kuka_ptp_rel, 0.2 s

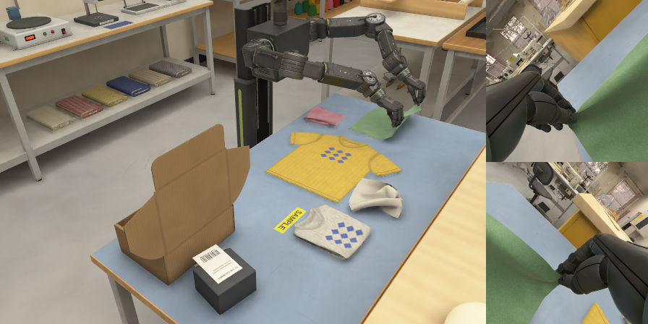R joints 102 28 -116 84 49 -46 78, 685 -105 87, 26 1 -97, 96 7 26, 0, tips 11 38 103, 21 39 104, 3 43 106, -11 38 102, -23 40 92. L joints 98 34 -111 89 44 -47 76, 675 129 81, 27 -2 -96, -96 8 -27, 0, tips 11 -36 105, 15 -46 106, 2 -40 106, -11 -38 102, -24 -40 92. Torso joints 613. Base. Camera 1201 -1581 882, -56 63 -55, 76 65 -4

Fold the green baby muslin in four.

R: PTP_REL {A1 -2.54, A2 -1.47, A3 0.25, A4 -4.29, A5 -2.79, A6 2.66, A7 0.83}
L: PTP_REL {A1 -1.89, A2 -1.49, A3 0.36, A4 -3.80, A5 -1.79, A6 2.16, A7 0.14}
L: GRIP(0.1)
